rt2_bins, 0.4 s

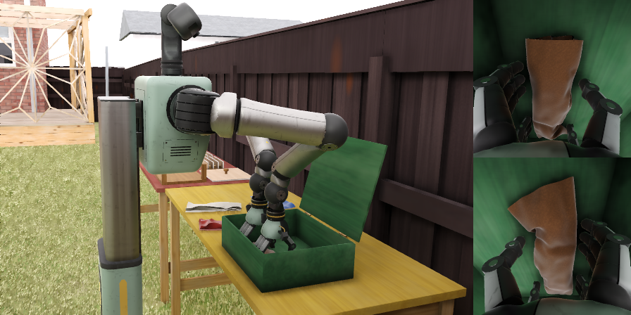R 377 -67 37, 1 0 -100, -100 1 -1, 91, tips 0 -55 145, 23 54 147, 0 54 147, -23 54 147. L 375 73 38, 0 1 -100, 100 0 0, 91, tips 0 55 145, 23 -53 147, 0 -53 147, -23 -53 147. Base. Camera -211 -1326 634, 33 93 -18, 94 -33 1

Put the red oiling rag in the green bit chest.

0 130 128 149 128 128 128 69 128 128 128 128 128 128 128 128 128 128 128 128 130 128 149 128 128 128 70 128 128 128 128 128 128 128 128 128 128 128 128 128 128 128
